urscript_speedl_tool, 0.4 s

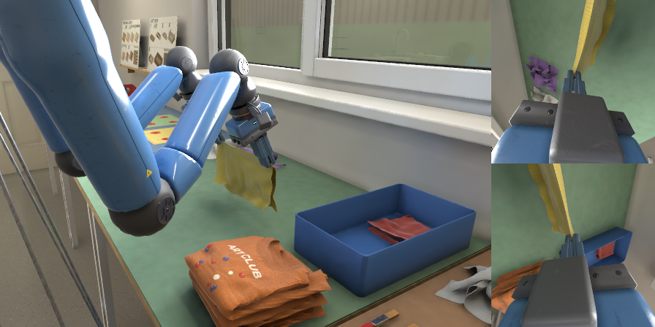R 48 267 826, 36 90 23, 76 -43 48, 2. L -73 268 1016, 37 90 23, -76 43 -48, 2. Base. Camera 1209, 0 32 95, 100 0 0

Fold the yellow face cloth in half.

speedl(in_tool([-0.001, -0.110, -0.052, -0.13, 0.00, 0.00]), a=5) # right
rq_move(250) # right
speedl(in_tool([0.000, 0.110, -0.054, 0.12, 0.00, 0.00]), a=5) # left
rq_move(249) # left
set_base([0.000, 0.000, 0.000])
